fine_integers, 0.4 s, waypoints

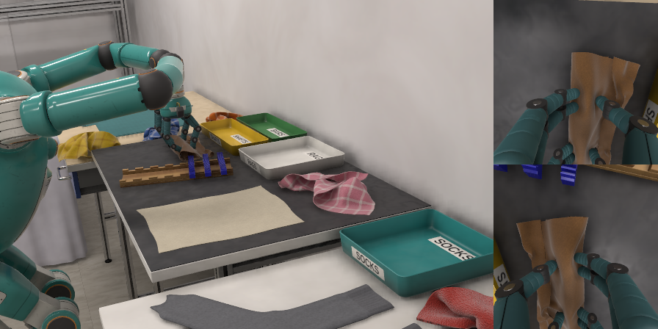R 516 -67 30, 0 0 -100, -100 3 0, 27, tips 0 -37 145, 12 6 145, -12 10 145. L 516 45 30, 0 0 -100, 100 -3 0, 24, tips 0 39 145, 12 -2 145, -12 -3 145. Base. Camera 115 -1749 498, 32 90 -30, 93 -36 -8
51564,-6651,2980,21894,-22529,8,2741,0,-3681,14529,1152,554,14497,-1151,987,14525,51650,4475,2964,-22551,-21820,49,2403,0,3864,14520,1152,-225,14489,-1151,-273,14491,0,0,0

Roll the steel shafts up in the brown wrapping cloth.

51575,-6643,3005,21911,-22545,152,872,0,-2631,14353,1152,-389,14339,-1152,11,14362,51647,4485,2949,-22503,-21831,134,362,0,2699,14314,1151,757,14265,-1152,741,14270,-4,-3,0
